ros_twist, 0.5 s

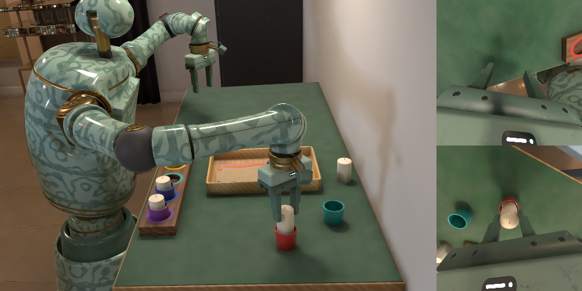R 595 -438 891, -1 0 -100, -85 -53 1, 37. L 388 257 958, -1 -1 -100, -60 -80 1, 64. Base. Camera 507 -1266 1467, -5 90 -44, 100 2 -8

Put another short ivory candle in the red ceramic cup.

right_twist: {linear: {x: 0.000, y: -0.001, z: -0.046}, angular: {x: 0.00, y: 0.00, z: 0.00}}
right_gripper: {position: 0.031}
left_twist: {linear: {x: 0.000, y: 0.000, z: 0.000}, angular: {x: 0.00, y: 0.00, z: 0.00}}
left_gripper: {position: 0.064}
cmd_vel: {linear: {x: 0.000, y: 0.000}, angular: {z: 0.000}}
